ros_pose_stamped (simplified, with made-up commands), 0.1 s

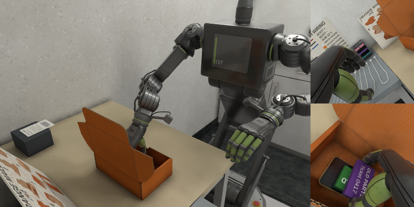R 597 -76 839, 1 1 -100, 100 3 1, 80, tips 14 1 124, 24 96 126, 6 96 125, -10 43 56, -22 41 51. L 459 224 941, 52 -10 -85, -83 16 -53, 52, tips 15 -14 124, 21 -80 125, 4 -81 125, -12 -81 122, -27 -83 109. Base. Camera 1034 439 1402, -66 -61 -44, -67 74 -2
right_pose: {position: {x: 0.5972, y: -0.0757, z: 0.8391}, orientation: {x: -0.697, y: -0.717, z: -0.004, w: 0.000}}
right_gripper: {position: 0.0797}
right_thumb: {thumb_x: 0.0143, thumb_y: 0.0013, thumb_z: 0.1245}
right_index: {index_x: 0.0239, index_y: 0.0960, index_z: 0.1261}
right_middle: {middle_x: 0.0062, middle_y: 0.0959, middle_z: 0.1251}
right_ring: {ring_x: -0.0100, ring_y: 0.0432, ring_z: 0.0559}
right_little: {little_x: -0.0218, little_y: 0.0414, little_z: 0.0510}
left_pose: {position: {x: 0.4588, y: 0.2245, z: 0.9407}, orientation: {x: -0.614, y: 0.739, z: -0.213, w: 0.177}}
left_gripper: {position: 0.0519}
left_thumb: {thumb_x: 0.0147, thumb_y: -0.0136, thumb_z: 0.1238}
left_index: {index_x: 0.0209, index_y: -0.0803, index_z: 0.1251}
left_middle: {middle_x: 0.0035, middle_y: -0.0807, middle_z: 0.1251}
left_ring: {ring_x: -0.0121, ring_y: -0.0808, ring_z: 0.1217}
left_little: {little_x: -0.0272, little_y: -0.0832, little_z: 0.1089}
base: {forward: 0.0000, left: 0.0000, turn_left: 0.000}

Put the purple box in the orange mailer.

right_pose: {position: {x: 0.5968, y: -0.0759, z: 0.8380}, orientation: {x: -0.698, y: -0.717, z: -0.004, w: 0.001}}
right_gripper: {position: 0.0647}
right_thumb: {thumb_x: 0.0148, thumb_y: 0.0104, thumb_z: 0.1247}
right_index: {index_x: 0.0239, index_y: 0.0925, index_z: 0.1266}
right_middle: {middle_x: 0.0063, middle_y: 0.0904, middle_z: 0.1251}
right_ring: {ring_x: -0.0101, ring_y: 0.0435, ring_z: 0.0557}
right_little: {little_x: -0.0213, little_y: 0.0412, little_z: 0.0515}
left_pose: {position: {x: 0.4590, y: 0.2246, z: 0.9406}, orientation: {x: -0.614, y: 0.739, z: -0.213, w: 0.177}}
left_thumb: {thumb_x: 0.0148, thumb_y: -0.0141, thumb_z: 0.1239}
left_index: {index_x: 0.0212, index_y: -0.0796, index_z: 0.1251}
left_middle: {middle_x: 0.0036, middle_y: -0.0808, middle_z: 0.1250}
left_ring: {ring_x: -0.0121, ring_y: -0.0806, ring_z: 0.1217}
left_little: {little_x: -0.0273, little_y: -0.0832, little_z: 0.1089}
